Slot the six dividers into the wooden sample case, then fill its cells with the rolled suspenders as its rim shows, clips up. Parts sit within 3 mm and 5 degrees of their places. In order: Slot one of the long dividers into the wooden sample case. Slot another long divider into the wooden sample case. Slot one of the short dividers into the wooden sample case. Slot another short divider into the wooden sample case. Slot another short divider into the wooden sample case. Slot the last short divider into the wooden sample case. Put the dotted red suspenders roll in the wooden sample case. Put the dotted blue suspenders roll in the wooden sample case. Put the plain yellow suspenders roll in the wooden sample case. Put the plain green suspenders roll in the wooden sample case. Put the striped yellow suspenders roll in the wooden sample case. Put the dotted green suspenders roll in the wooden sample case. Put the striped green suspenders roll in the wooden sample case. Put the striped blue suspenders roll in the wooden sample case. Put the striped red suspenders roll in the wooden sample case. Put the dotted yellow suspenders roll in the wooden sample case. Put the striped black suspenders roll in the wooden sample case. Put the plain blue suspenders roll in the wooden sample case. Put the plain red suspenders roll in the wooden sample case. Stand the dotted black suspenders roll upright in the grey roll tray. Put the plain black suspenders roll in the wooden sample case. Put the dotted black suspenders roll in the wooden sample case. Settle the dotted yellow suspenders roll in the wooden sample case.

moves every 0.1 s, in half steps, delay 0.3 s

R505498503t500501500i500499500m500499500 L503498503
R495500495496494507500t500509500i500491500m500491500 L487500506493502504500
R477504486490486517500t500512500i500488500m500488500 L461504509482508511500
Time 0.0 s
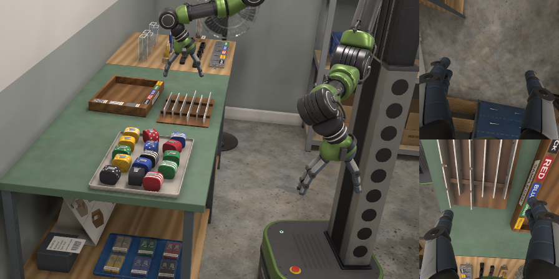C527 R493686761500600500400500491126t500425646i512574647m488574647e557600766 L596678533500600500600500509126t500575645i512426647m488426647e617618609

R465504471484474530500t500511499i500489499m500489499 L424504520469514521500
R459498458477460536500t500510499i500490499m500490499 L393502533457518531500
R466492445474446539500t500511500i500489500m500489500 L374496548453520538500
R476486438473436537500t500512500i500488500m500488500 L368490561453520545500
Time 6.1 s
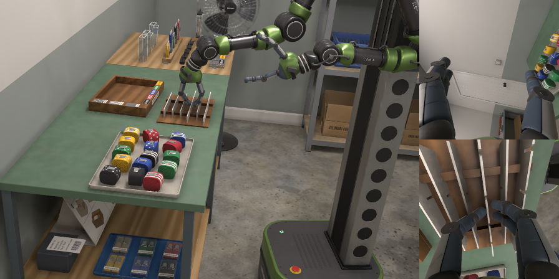C527 R504708737511599499599489490007t500487645i512511647m488511647e596631760 L553633653402482491482598498126t500575645i512426647m488426647e697622667

R502482501t500507497i500495497m500495497
R502454501t500515492i500489494m500489494
R500426523500504500500t500520488i500485491m500485491
R497410561500512500500
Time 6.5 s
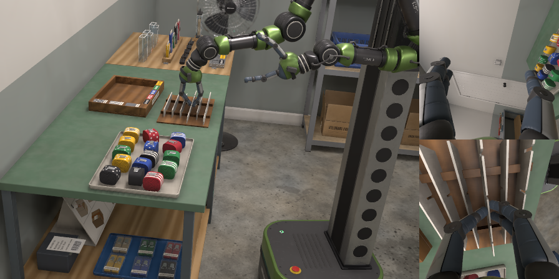C527 R504708737511599499599489490000t500490646i512507647m488507647e596631760 L553633653402482491482598498126t500575645i512426647m488426647e697622667

R492416610499520498500t500518491i500484492m500484492
R489438649499530498500t500516492
R488464676501536496500
R486480685501540496500
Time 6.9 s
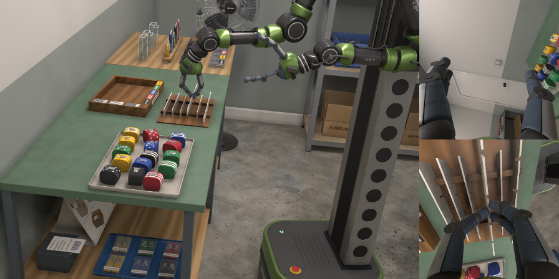C527 R504698741511599498599489488000t500493643i512507646m488507646e598632762 L553633652402482491482598498126t500575645i512426647m488426647e697622667

R486486689499540496500
R486488689499538498500
R486490677499534498500
R488494653501526498500
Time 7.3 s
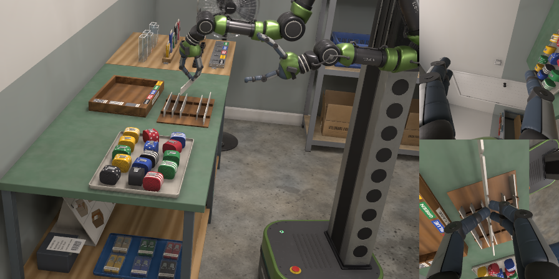C527 R502690768512599496594487469000t500493643i512507646m488507646e598632769 L553633653402482491482598498126t500575645i512426647m488426647e697622667

R493500612502516499500
R497504563502508499500
R501506525
hold
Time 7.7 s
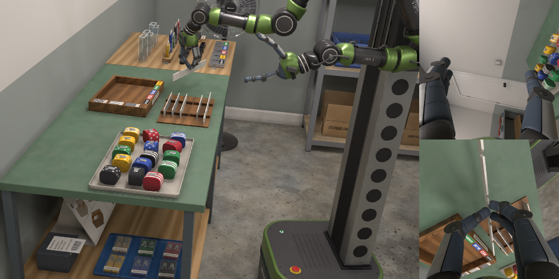C527 R499689798513599492586485450000t500493643i512507646m488507646e592629778 L553633653402482491482598498126t500575645i512426647m488426647e697622667

hold
Rt500515493i500482491m500482491
hold
hold
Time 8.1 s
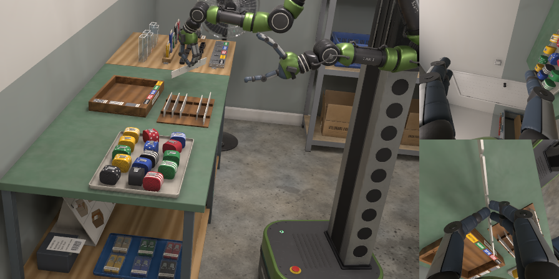C527 R498690806513599492584485447000t500493643i512507646m488507646e590628781 L553633653402482491482598498126t500575645i512426647m488426647e697622667

B500498503
B501494511
B503488522
B505481534
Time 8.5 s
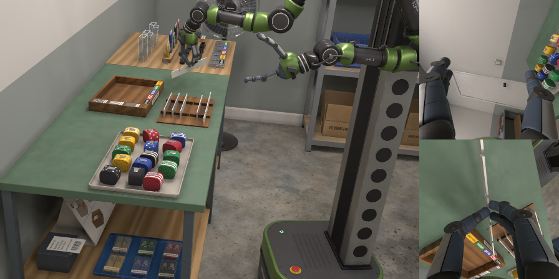C527 R499690806513599492584485447000t500493643i512507646m488507646e590628781 L553633653402482491482598498126t500575645i512426647m488426647e697622667

B506475545
B508469554
B509465562
B511461569
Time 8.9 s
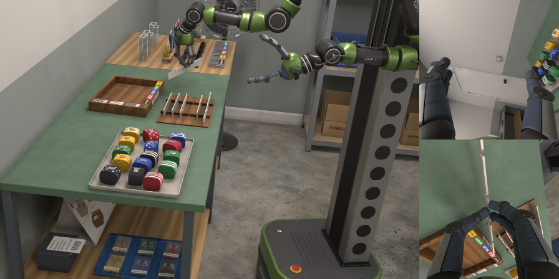C527 R492690800513599493587485452000t500493643i512507646m488507646e585628782 L556633650403482485482598497126t500575645i512426647m488426647e698622674

B512459574
B512457578
B512457579
B512457579
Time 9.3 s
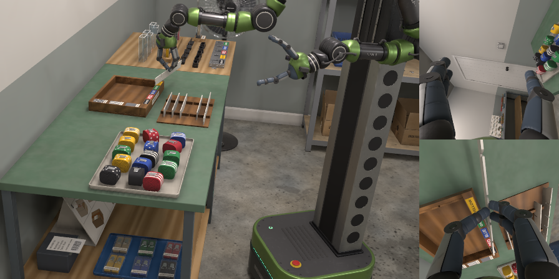C527 R474690783514599495594485469000t500493643i512507646m488507646e569628781 L564633648407482468483598494126t500575645i512426647m488426647e700622696

R502498499 B512458576
B511460572
B510464566
B509468559
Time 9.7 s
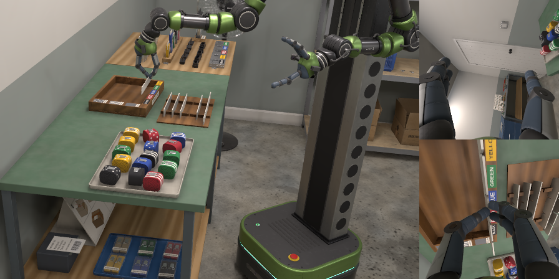C527 R456690756515599499599485492000t500493643i512507646m488507646e549628777 L575633646417482447485598490126t500575645i512426647m488426647e696622724

B508472550
B506478540
B504484529
Rt500514494 B502491517
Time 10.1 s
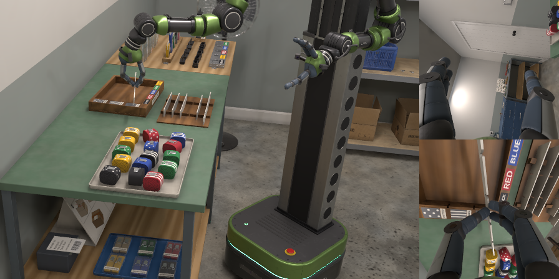C527 R446690731515599502598485512000t500493643i512507646m488507646e533628769 L584633646429482431488598487126t500575645i512426647m488426647e688622747

hold
hold
hold
hold
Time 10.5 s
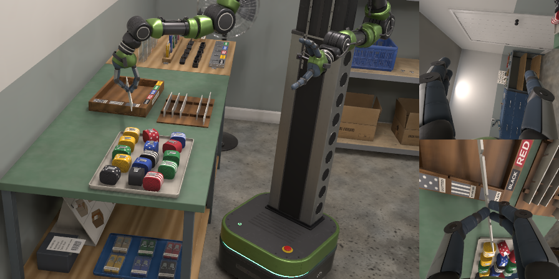C527 R443690718515599503597485521000t500493644i512507646m488507646e526628764 L588633646436482425489598486126t500575645i512426647m488426647e682622757

hold
hold
hold
hold
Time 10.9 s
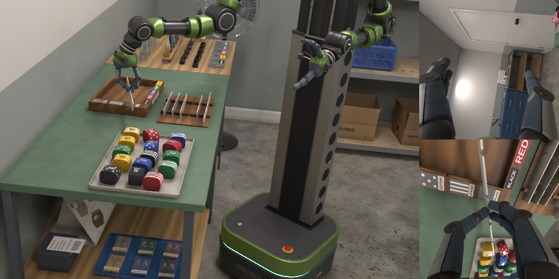C527 R444690717514599503597485521000t500493644i512507646m488507646e526628764 L590633646436482425489598486126t500575645i512426647m488426647e682622756

hold
R494498529500504500500
R480500562500510500500
R464504608500522500500
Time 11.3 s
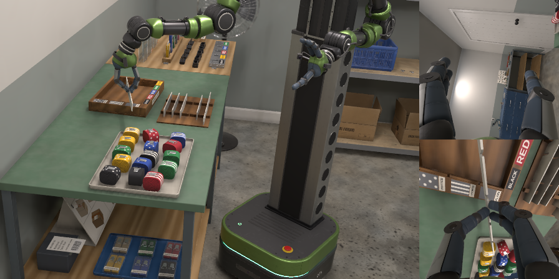C527 R443690718515599503597485521000t500493644i512507646m488507646e526628764 L589633646436482425489598486126t500575645i512426647m488426647e682622756

R451506641500532500500
R445508663500540500500
R442510668500542500500
R450514652501536502500
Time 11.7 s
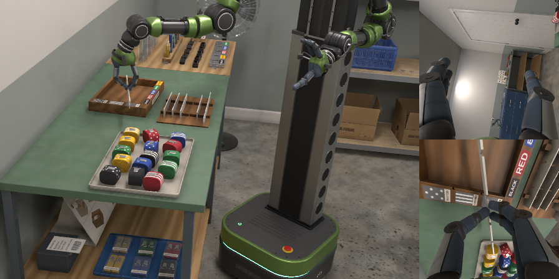C527 R440690726515599502598485516000t500493644i512507646m488507646e526629767 L589633646436482425489598486126t500575645i512426647m488426647e682622756

R459516624501526502500
R475514580502516501500
R488512539
hold
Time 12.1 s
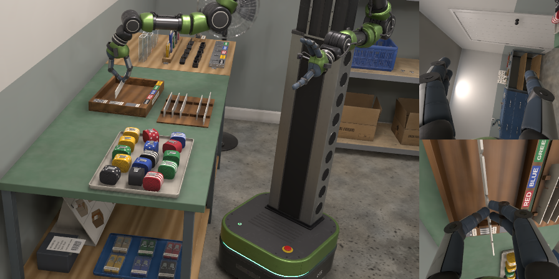C527 R431692753515599498599485493000t500493644i512507646m488507646e523629775 L589633646436482425489598486126t500575645i512426647m488426647e682622756

R502502501
hold
Ri500482490m500482490
hold
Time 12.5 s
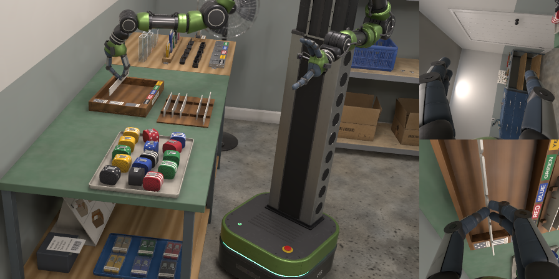C527 R427695763515599498598485486000t500493644i512507646m488507646e521628778 L589633646436482425489598486126t500575645i512426647m488426647e682622756

hold
hold
hold
R504496499
hold
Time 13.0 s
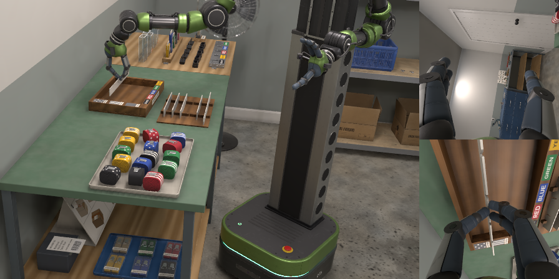C527 R427695763515599498598485486000t500493644i512507646m488507646e521628778 L589633646436482425489598486126t500575645i512426647m488426647e682622756

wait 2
R506508500493500498500
R508518500490502493500
R506522500
R504518501
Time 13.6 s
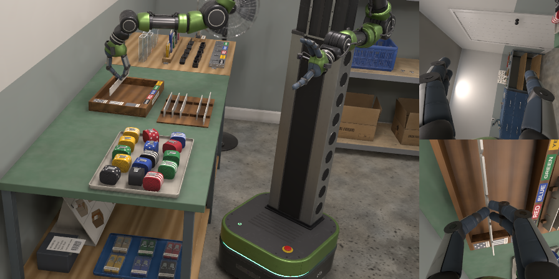C527 R428695763515599498598485486000t500493644i512507646m488507646e521628778 L589633646436482425489598486126t500575645i512426647m488426647e682622756

R503512503498500499500
R504508505
R504506505
R503508503
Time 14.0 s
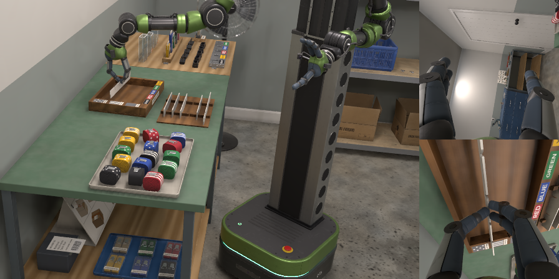C527 R428699763518598494597481486000t500493644i512507646m488507646e520628779 L589633646436482425489598486126t500575645i512426647m488426647e682622756

R502512499504500501500
R501512498506500500500
R501508496
R501504498t500513495i500481490m500481490
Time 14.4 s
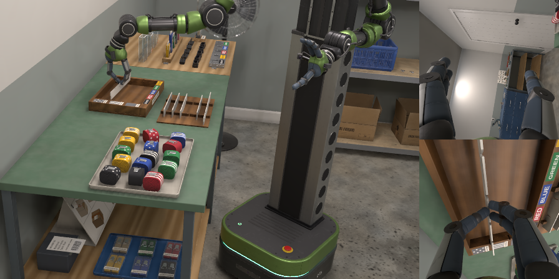C527 R429700763518598493597481486000t500493644i512507646m488507646e520628779 L589633646436482425489598486126t500575645i512426647m488426647e682622756

hold
R504500499
Rt500515493i500482490m500482490
hold
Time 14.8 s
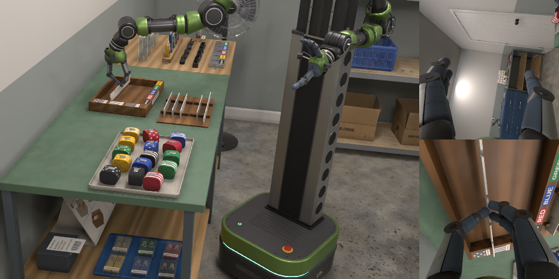C527 R428702763518598496597481486000t500492644i512506646m488506646e519627778 L589633646436482425489598486126t500575645i512426647m488426647e682622756

hold
R504502501502500508500
R504506499501500512500
R504506499501498512500
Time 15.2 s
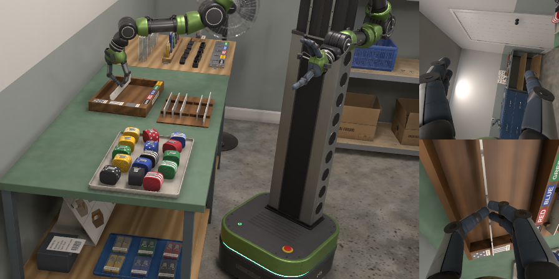C527 R428702763518598496597481486000t500492644i512506646m488506646e519627778 L589633646436482425489598486126t500575645i512426647m488426647e682622756

R502502499
R500500500
R498500501
R496502501
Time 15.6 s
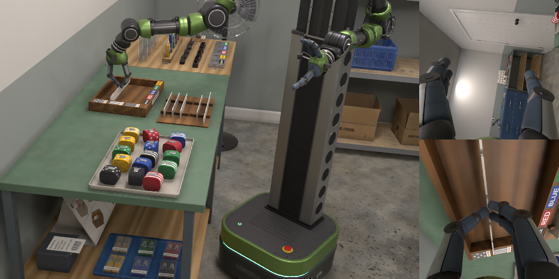C527 R428703763513599497598487486000t500492644i512506646m488506646e521629778 L589633646436482425489598486126t500575645i512426647m488426647e682622756

hold
R501504502
R502504501
R506504500
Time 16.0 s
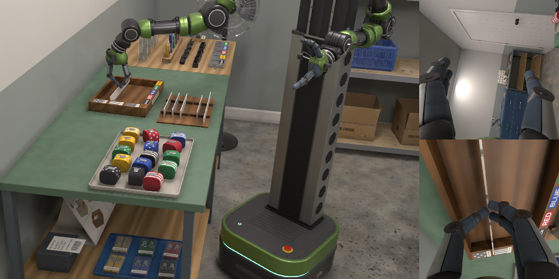C527 R428703763512599497598487486000t500492644i512506646m488506646e521629778 L589633646436482425489598486126t500575645i512426647m488426647e682622756

hold
hold
R506500500
hold
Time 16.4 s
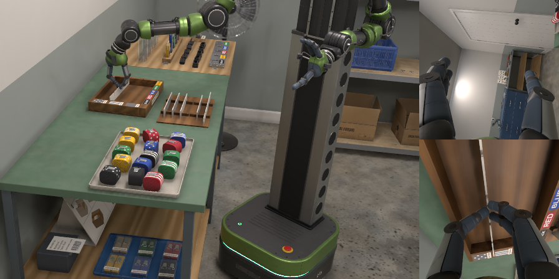C527 R428705763512599497598487486000t500492644i512506646m488506646e521628778 L589633646436482425489598486126t500575645i512426647m488426647e682622756

hold
hold
R502490499
R502484499
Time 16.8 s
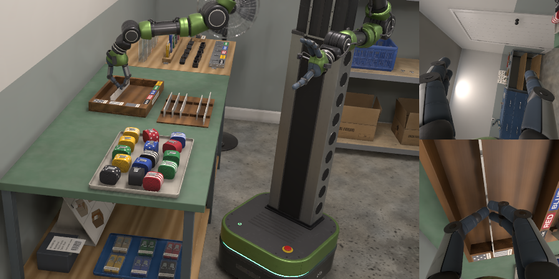C527 R428705763512599497598487486000t500492644i512506646m488506646e522629778 L589633646436482425489598486126t500575645i512426647m488426647e682622756

R502482499
R502486501
hold
R502494501
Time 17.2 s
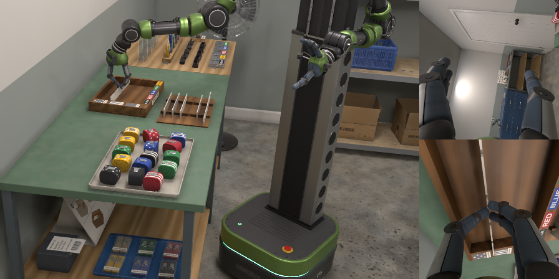C527 R428704763512599497598487486000t500492644i512506646m488506646e522629778 L589633646436482425489598486126t500575645i512426647m488426647e682622756

hold
hold
hold
R500500500501500502500
R500504500
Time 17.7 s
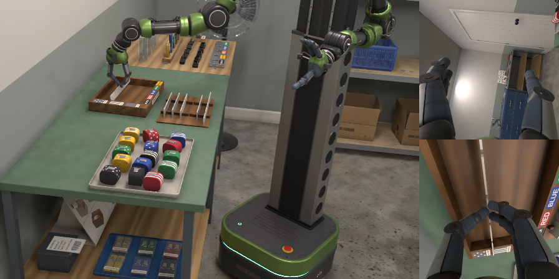C527 R428702763512599497598487486000t500492644i512506646m488506646e522629778 L589633646436482425489598486126t500575645i512426647m488426647e682622756

hold
R502504501501500502500
R506502500
hold
R508498500
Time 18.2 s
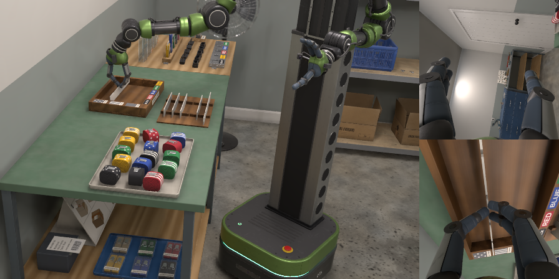C527 R428703763512599497598488486000t500492644i512506646m488506646e522629778 L589633646436482425489598486126t500575645i512426647m488426647e682622756

R508498500
R506500500
R502502499
R498504501
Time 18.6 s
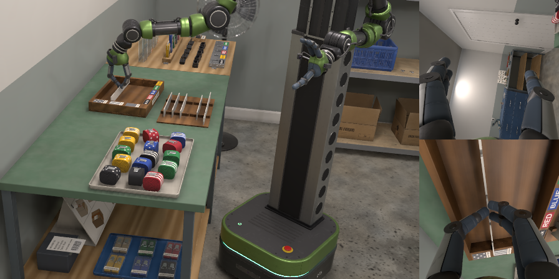C527 R429704763511599498598489486000t500492644i512506646m488506646e523629778 L589633646436482425489598486126t500575645i512426647m488426647e682622756

R498504501
R498502501500502500500
hold
hold
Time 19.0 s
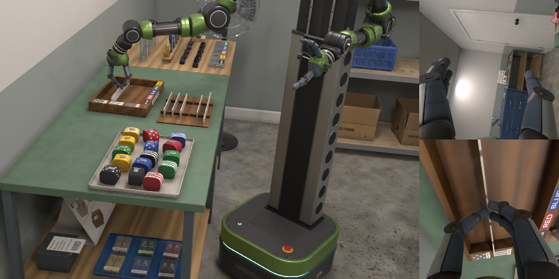C527 R429704763511599497598489486000t500492644i512506646m488506646e523629778 L589633646436482425489598486126t500575645i512426647m488426647e682622756

hold
R502490501
R502484501
R502484501
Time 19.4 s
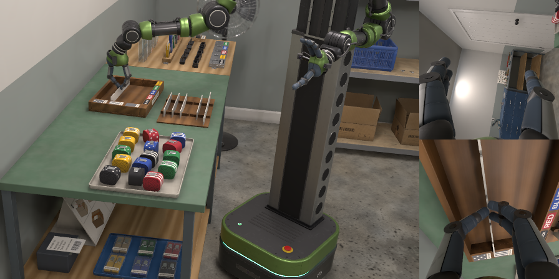C527 R428705763511599497598488486000t500492644i512506646m488506646e522629778 L589633646436482425489598486126t500575645i512426647m488426647e682622756

R502488501
hold
hold
hold
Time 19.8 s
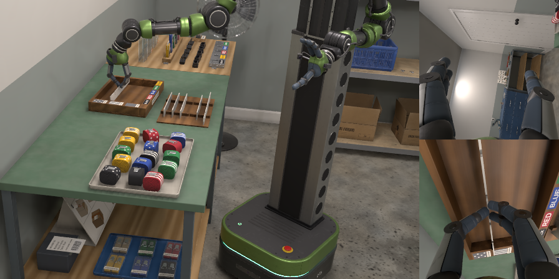C527 R428703763511599497598489486000t500492644i512506646m488506646e523629778 L589633646436482425489598486126t500575645i512426647m488426647e682622756

R504500499
R504502499502502499500
R502504499
hold
R498500501
R499500502
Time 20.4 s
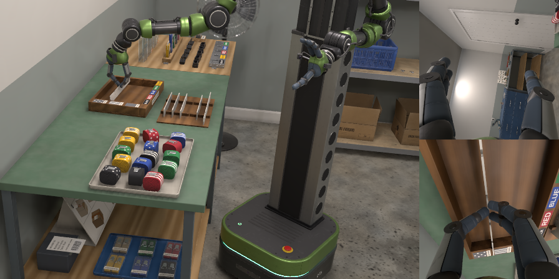C527 R428703763511599498598488485000t500492644i512506646m488506646e523629778 L589633646436482425489598486126t500575645i512426647m488426647e682622756

R497500503
hold
R500500500
R504502501
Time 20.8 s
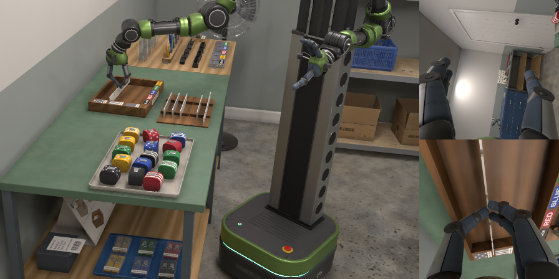C527 R428703762512599498598488484000t500492644i512506646m488506646e522629778 L589633646436482425489598486126t500575645i512426647m488426647e682622756

R506504500
R506506500
hold
hold
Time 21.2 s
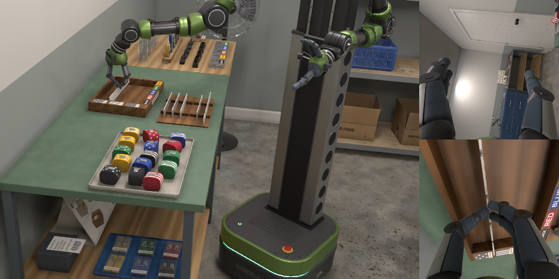C527 R428704763512599498598488485000t500492644i512506646m488506646e521628778 L589633646436482425489598486126t500575645i512426647m488426647e682622756

hold
hold
R504504501
R504510501
